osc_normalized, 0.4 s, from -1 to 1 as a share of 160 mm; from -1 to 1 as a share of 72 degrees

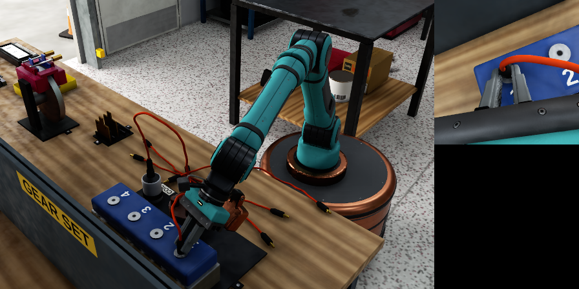R 864 630 136, 61 16 -77, 25 -97 0, 16. Camera 1064 1337 929, -30 -76 -58, -93 38 -1

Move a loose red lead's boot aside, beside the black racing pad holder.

[-0.022, -0.007, 0.015, 0.000, 0.000, 0.000, 0.51]
